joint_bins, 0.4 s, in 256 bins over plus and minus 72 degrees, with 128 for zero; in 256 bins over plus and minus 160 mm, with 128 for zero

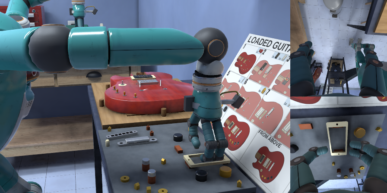R joints 98 87 -71 63 -82 90 -92, 553 -542 879, -2 -1 -100, 2 -100 1, 49, tips 0 -34 131, 12 33 132, -12 33 132. L joints 112 121 -62 121 -63 102 -59, 341 417 1026, 1 0 -100, 0 -100 0, 126, tips 0 75 145, 12 -74 147, -12 -74 147. Torso joints 378. Base. Camera 287 -1158 1209, 21 93 -29, 98 -22 0

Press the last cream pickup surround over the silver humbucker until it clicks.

126 127 128 128 128 126 128 101 128 128 128 128 128 128 128 128 128 128 128 128 128 128 128 128 255 128 128 128 128 128 128 128 128 128 128 128 128 128
